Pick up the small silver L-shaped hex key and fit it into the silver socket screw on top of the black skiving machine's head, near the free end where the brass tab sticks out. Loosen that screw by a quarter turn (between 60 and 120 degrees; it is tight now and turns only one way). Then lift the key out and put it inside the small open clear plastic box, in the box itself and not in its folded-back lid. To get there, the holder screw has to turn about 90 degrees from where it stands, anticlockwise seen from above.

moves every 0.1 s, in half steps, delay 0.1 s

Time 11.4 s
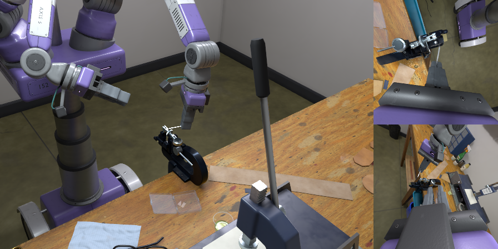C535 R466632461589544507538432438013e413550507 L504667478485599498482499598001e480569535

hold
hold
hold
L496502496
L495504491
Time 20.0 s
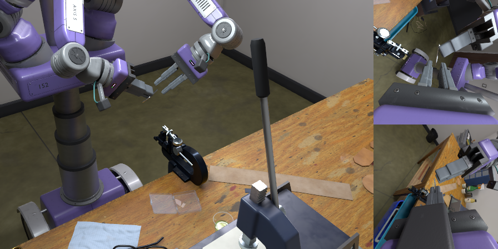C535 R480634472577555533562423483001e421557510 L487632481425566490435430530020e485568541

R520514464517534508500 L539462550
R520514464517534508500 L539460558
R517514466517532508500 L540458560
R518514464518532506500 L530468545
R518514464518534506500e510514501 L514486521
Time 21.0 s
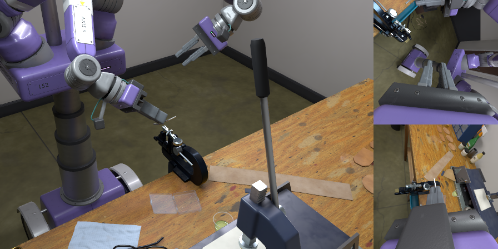C535 R491644452580559503542448426001e425565507 L499620497425565490435430530020e488563550

R520544462517532508500
R520546462517532508500
R522548462517534508500
R522548460518534506500
R522546462518534506500
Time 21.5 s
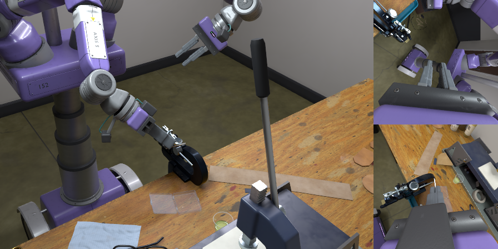C535 R496655442576565490520463410001e428573504 L499620497425566490435430530020e488563550

R520546462517534508500
R520548464517532508500
R520550464517532508500
R520554464518532506500
R517560466516530506500
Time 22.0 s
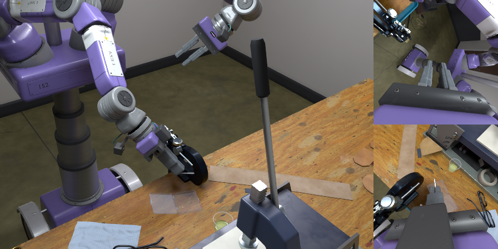C535 R502668431566572480493479402001e431587499 L499620497425566490435430530020e488563550

R513566469516528506500
R510552479512522503500
R505526490
hold
R500498500500500500500
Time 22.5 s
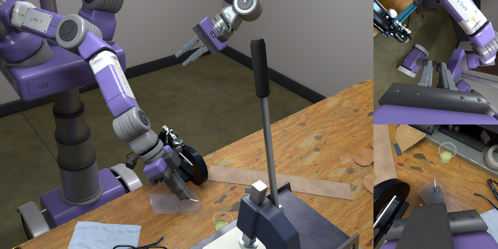C535 R505682425559577475473490404001e431604494 L499621497425565490435430530020e488563550

hold
hold
R500510502
R500516502
R500518500
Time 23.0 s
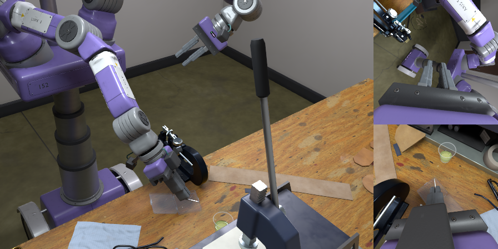C535 R505683425558577475473490404001e431606494 L499620497425565490435430530020e488563550

R500518500
R500516500
R500510500
hold
hold
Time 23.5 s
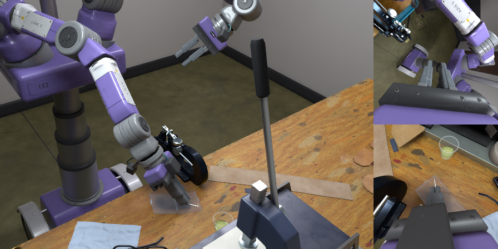C535 R505687425559577475473490404001e430608493 L499620497425565490435430530020e488563550

R500500500
hold
R500500500500502500510
R500500500500502500508
R500500500500500500500
hold
R500498500
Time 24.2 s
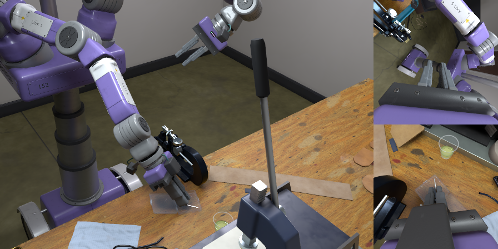C535 R505687425558577475473490404008e430608493 L499620497425565490435430530020e488563550

R500490500
R500480500
R500466500
R500458500
R500470500
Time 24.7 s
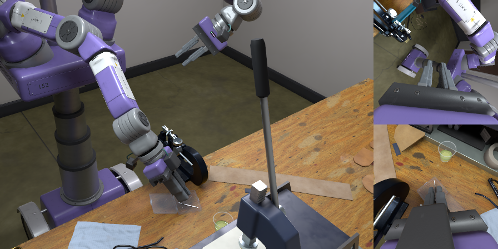C535 R505681425558577475472490404008e431605494 L499620497425565490435430530020e488563550

R500492500
hold
hold
R480470504500500500540
R461442512500500500540e505420529
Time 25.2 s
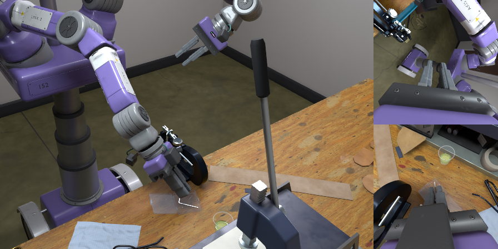C535 R503677425558577475473490404008e431598496 L499621497425565490435430530020e488563550

R448436521500500500540e501408534
R439448524500500500540e493414529
R435454526500500500538e487418527
R435462524e484430523
R458478516e489458513
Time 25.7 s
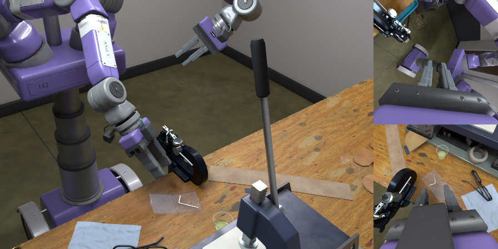C535 R489663431559577474472489405048e430579503 L499620497425565490435430530020e488563550

R485494507e496486504
hold
hold
hold
hold
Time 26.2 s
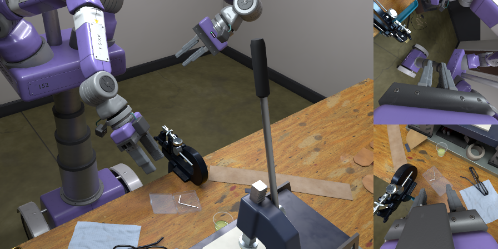C535 R485662432558577475472489404050e429573504 L499621497425565490435430530020e488563550

hold
hold
hold
hold
hold
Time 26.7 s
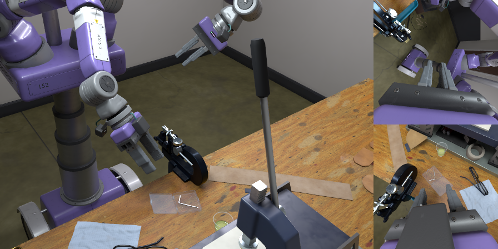C535 R485662432558577475472489404050e429574504 L499620497425565490435430530020e488563550

hold
hold
hold
hold
hold
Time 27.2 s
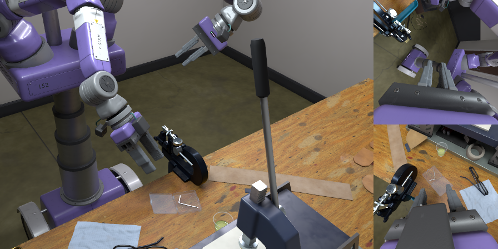C535 R485662432558577475472489404050e429574504 L499620497425565490435430530020e488563550

done
